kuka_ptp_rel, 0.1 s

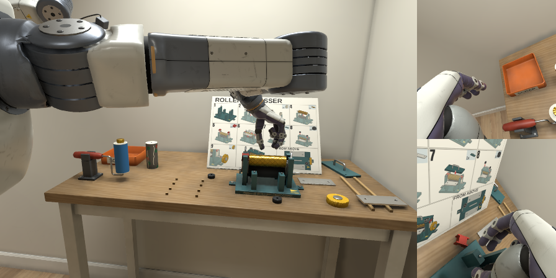R joints 119 87 -126 90 54 -84 90, 443 -671 123, -5 -2 -100, 12 -99 1, 31, tips 15 23 124, 23 70 125, 6 70 125, -10 40 66, -21 39 60. L joints 106 5 -81 94 -111 98 -94, 511 -97 306, 0 0 -100, -100 0 0, 96, tips 15 12 123, 21 -106 124, 4 -106 125, -13 -107 122, -28 -104 102. Torso joints 650. Base. Camera -299 -344 335, 96 -16 -24, -16 -99 1

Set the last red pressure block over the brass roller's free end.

R: PTP_REL {A1 -2.10, A2 -0.67, A3 -0.78, A4 -3.45, A5 1.01, A6 6.00, A7 -3.66}
R: GRIP(31.3)
